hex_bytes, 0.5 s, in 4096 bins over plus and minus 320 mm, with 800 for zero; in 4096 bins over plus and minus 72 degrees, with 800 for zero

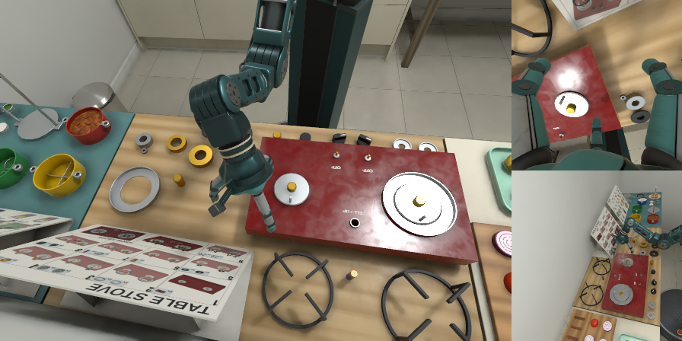R -54 542 247, 0 100 0, -49 0 87, 147, tips 0 -83 153, 71 41 152, -71 41 152. Base. Camera 654, -7 87 49, 100 8 0

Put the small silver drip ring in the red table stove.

AB5A108058057F9AFB000800800800800800800800800800800800800
